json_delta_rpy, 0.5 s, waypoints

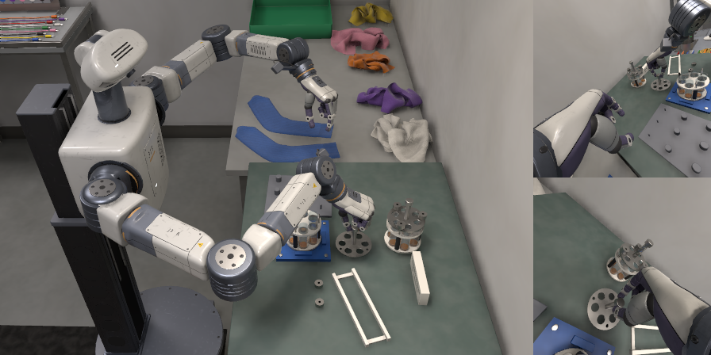R 643 -109 74, 0 0 -100, 100 0 0, 7, tips 15 30 124, 16 59 126, 6 44 66, -10 41 58, -21 40 52. L 560 187 182, 0 -31 -95, -82 54 -17, 23, tips 15 -21 124, 15 -74 126, 7 -43 74, -10 -40 66, -22 -39 60. Camera 495 -1082 1069, -6 76 -65, 100 4 -4

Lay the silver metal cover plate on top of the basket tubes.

{"right": {"position": {"x": -28.7, "y": 3.4, "z": 97.4}, "rotation": {"roll": 0.3, "pitch": 0.1, "yaw": 15.0}, "grip": 0.00, "thumb": {"thumb_x": 1.1, "thumb_y": 14.0, "thumb_z": -3.8}, "index": {"index_x": 1.9, "index_y": -13.8, "index_z": -4.7}, "middle": {"middle_x": 0.0, "middle_y": 0.5, "middle_z": -2.5}, "ring": {"ring_x": 0.1, "ring_y": 1.2, "ring_z": -1.7}, "little": {"little_x": 0.0, "little_y": 0.9, "little_z": -1.5}}, "left": {"position": {"x": -0.4, "y": 0.1, "z": 0.3}, "thumb": {"thumb_x": 0.0, "thumb_y": -0.1, "thumb_z": 0.0}, "index": {"index_x": -0.1, "index_y": 0.2, "index_z": 0.0}, "middle": {"middle_x": -0.8, "middle_y": -0.8, "middle_z": -0.3}, "little": {"little_x": 0.1, "little_y": 0.0, "little_z": 0.1}}}
